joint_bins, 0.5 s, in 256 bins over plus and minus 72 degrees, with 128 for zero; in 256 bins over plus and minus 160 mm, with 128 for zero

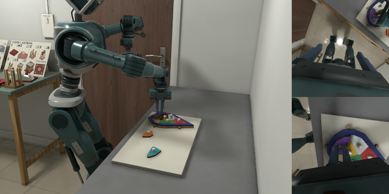R joints 81 33 -103 97 -100 73 -23, 449 -130 62, -1 0 -100, 100 -2 -1, 13. L joints 103 27 -80 127 -71 96 -78, 283 58 301, 0 0 -100, 0 -100 0, 110. Torso joints 432. Base. Camera 319 -1470 607, 4 94 -33, 100 -4 2

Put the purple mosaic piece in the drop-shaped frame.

126 127 127 126 127 127 128 0 128 128 128 128 128 128 128 255 128 128 128 128
